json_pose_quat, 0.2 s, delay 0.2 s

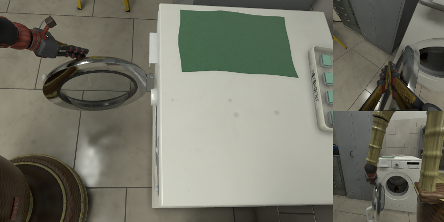R 326 551 634, 60 30 -74, 57 -81 14, 0. Camera 573 -4 1438, 8 37 -92, 100 -2 8
{"arm": {"position": [0.326, 0.551, 0.634], "rotation": [0.046, -0.882, -0.305, -0.356], "gripper": 0.000}}

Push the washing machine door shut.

{"arm": {"position": [0.335, 0.475, 0.633], "rotation": [0.037, -0.882, -0.284, -0.374]}}
